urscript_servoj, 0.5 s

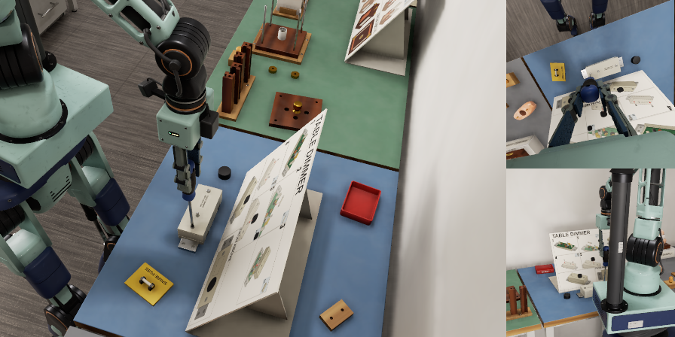R joints 41 11 49 125 -11 48 -172, 388 33 1064, 0 0 -100, -14 99 1, 31. Torso joints 431. Base. Camera 710 -442 1750, -25 61 -76, 89 46 7
servoj([0.7081, 0.1958, 0.8639, 2.1895, -0.1935, 0.8369, -3.0074])
rq_move(198)
set_torso([0.431])
set_base([0.000, 0.000, 0.0000])

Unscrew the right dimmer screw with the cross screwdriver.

servoj([0.6042, 0.1532, 0.7454, 2.1842, -0.1339, 0.8503, -2.3022])
rq_move(254)
